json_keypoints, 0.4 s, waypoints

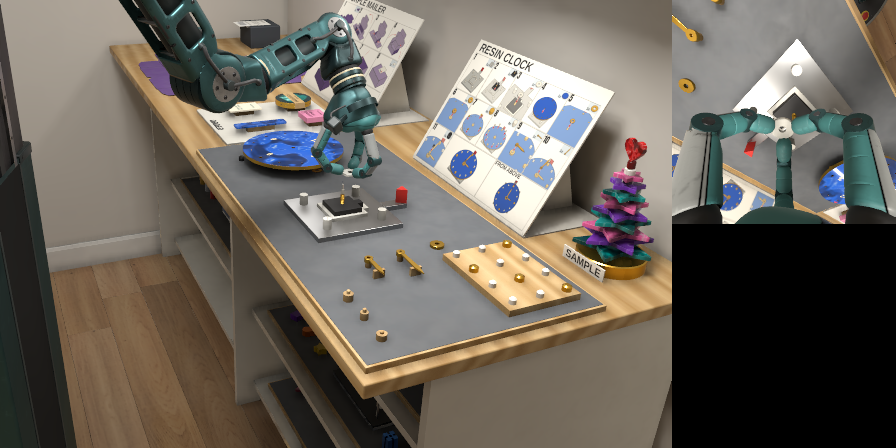R 437 247 950, 0 0 -100, -60 80 0, 21, tips 0 -20 136, 16 9 136, -16 9 136. Base. Camera 320 -984 1467, 7 89 -45, 100 -6 4
{"arm": {"points": [437.5, 247.2, 1069.9, 449.5, 230.8, 949.8, 424.6, 263.8, 950.0], "thumb": [0.0, -20.3, 136.4], "index": [16.0, 9.2, 136.3], "middle": [-15.8, 9.1, 136.4]}, "base": [0.0, 0.0, 0.000]}

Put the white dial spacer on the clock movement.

{"arm": {"points": [428.0, 276.8, 1052.8, 436.1, 267.6, 932.7, 419.0, 287.6, 932.9], "thumb": [0.0, -14.9, 133.1], "index": [8.5, 4.7, 131.2], "middle": [-8.3, 4.6, 131.3]}}
